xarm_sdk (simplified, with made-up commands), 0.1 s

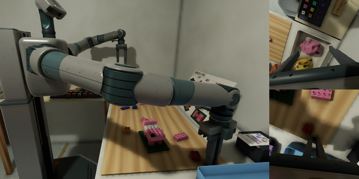R 683 -578 21, 0 0 -100, 99 12 0, 15. L 539 479 291, 0 0 -100, -35 94 0, 128. Base. Camera 279 -931 429, 26 92 -28, 96 -27 2
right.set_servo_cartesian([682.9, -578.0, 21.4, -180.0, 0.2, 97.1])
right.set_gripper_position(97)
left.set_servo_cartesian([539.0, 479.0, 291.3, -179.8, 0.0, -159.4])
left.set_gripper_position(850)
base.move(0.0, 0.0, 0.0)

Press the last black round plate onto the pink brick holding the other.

right.set_servo_cartesian([683.1, -577.9, 21.2, -180.0, 0.2, 97.1])
right.set_gripper_position(0)
left.set_servo_cartesian([539.1, 479.0, 291.2, -179.7, -0.1, -159.4])
